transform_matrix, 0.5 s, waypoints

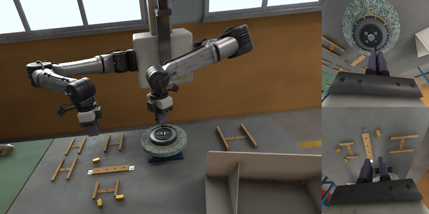R 450 -350 180, 0 0 -100, -100 0 0, 19. L 456 -84 190, 1 -1 -100, 85 52 0, 5. Base. Camera 1127 -141 627, -87 8 -49, 14 99 -9
right matrix: -0.001 -1.000 0.000 0.450 -1.000 0.001 -0.001 -0.350 0.001 0.000 -1.000 0.180; gripper: 0.019
left matrix: -0.521 0.854 0.008 0.456 0.854 0.521 -0.006 -0.084 -0.009 0.004 -1.000 0.190; gripper: 0.005
base: 0.000 0.000 0.000

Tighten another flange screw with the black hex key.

left matrix: -0.989 -0.145 0.015 0.458 -0.145 0.989 0.010 -0.083 -0.016 0.007 -1.000 0.190; gripper: 0.000
